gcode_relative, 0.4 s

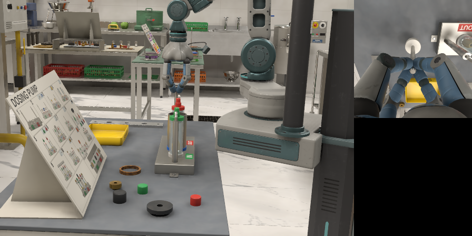R 415 -38 178, 0 0 -100, 28 96 0, 6, tips 0 -13 157, 12 0 157, 0 13 157, -13 0 157. Base. Camera -407 1343 463, 49 -84 -24, -86 -51 3

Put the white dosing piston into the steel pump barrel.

G91 G1 X-0.9 Y1.5 Z83.7 A0.0 B0.0 C0.0 S0.0
M100 (thumb) 0.0 3.8 -2.8
M100 (index) -6.0 0.0 -5.0
M100 (middle) 0.0 -5.8 -4.1
M100 (ring) 5.1 0.0 -4.1
